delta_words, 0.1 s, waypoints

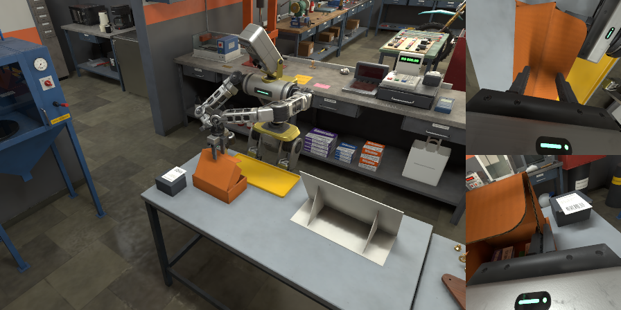R -172 970 1377, -63 24 -74, -76 3 65, 2. L -95 883 1317, -1 100 -1, 61 1 80, 52. Base. Camera 1883, -2 56 83, 100 3 0

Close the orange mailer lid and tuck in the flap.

R up 2 near 1 tipaway 0 close 2 L left 5 down 25 near 10 tipnear 6 tipleft 4 close 22 B500500500
